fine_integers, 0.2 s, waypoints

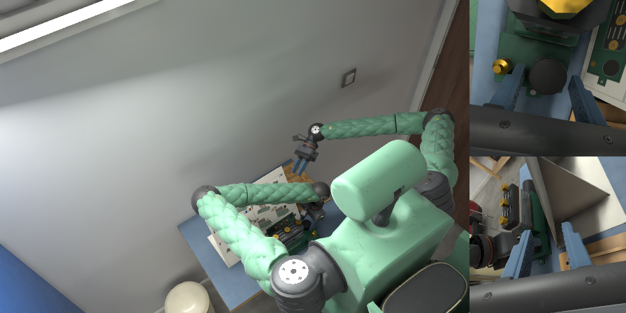R 635 -206 203, -30 81 -50, 87 2 -50, 35. L 456 -129 66, 0 28 -96, 100 0 0, 55. Base. Camera -205 496 1636, 58 -28 -76, -53 -84 -10
63529,-20567,20322,-16704,-12947,-3630,3543,45600,-12869,6557,-20742,-20699,-2938,5464,0,0,0

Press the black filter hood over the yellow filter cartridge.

63512,-20541,20265,-16703,-12940,-3624,3543,45573,-12841,6555,-20738,-20713,-2923,5464,-3,11,0
